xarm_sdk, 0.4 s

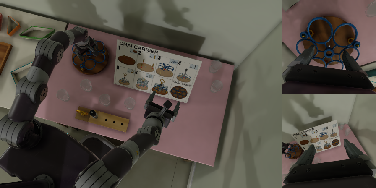R 486 -200 427, 75 14 -64, 18 -98 0, 94. L 550 319 73, 0 0 -100, -95 30 0, 92. Base. Camera 229 -270 1510, 20 15 -97, 58 -82 0
right.set_servo_cartesian([485.6, -200.0, 426.7, -179.9, -49.8, 10.5])
right.set_gripper_position(850)
left.set_servo_cartesian([550.0, 319.3, 73.3, 180.0, 0.0, -107.5])
left.set_gripper_position(831)
base.move(0.0, 0.0, 0.0)

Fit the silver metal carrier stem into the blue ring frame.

left.set_servo_cartesian([547.2, 316.9, 101.0, 180.0, 0.0, -107.0])
